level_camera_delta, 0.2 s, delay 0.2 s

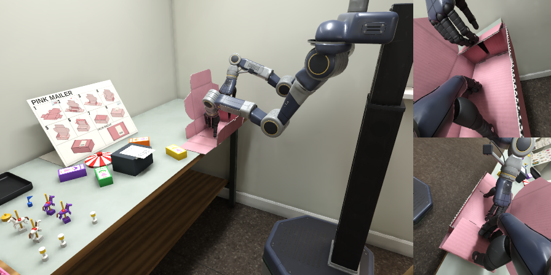R 127 436 1423, 11 98 17, -54 20 -82, 36, tips 15 23 125, 21 74 125, 4 75 125, -12 70 122, -27 73 109. L 33 529 1281, -1 100 5, -3 5 -100, 96, tips 15 12 122, 21 -104 125, 5 -102 126, -12 -105 122, -28 -104 103. Base. Camera 1324, -1 41 91, 100 2 0

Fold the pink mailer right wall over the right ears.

R505506513500501500506t500495500i500502500m500501500r500506500l500506500 L501520497494500498500t498502499i500499500m495488500l500501501 B500500500
